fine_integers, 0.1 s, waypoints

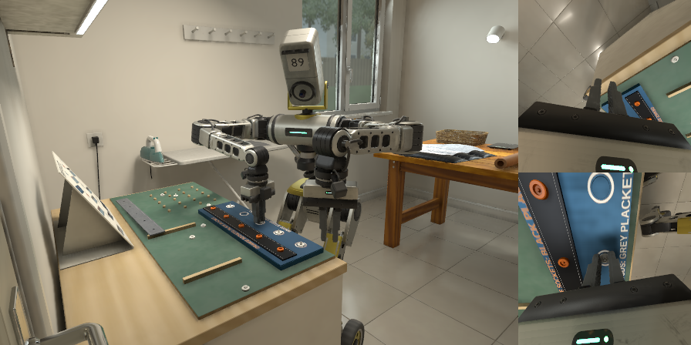R 387 10 839, 0 0 -100, -99 15 0, 14. L 555 335 931, 0 0 -100, 37 -93 0, 14. Base. Camera 1158 608 1245, -77 -59 -25, -60 80 -4
38714,980,83901,-20492,23810,13,1427,55497,33506,93071,30844,5898,-47,1371,0,0,0

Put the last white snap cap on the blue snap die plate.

38713,980,85601,-20374,23875,34,1427,55522,33497,93061,30825,6046,0,1371,0,-4,-4
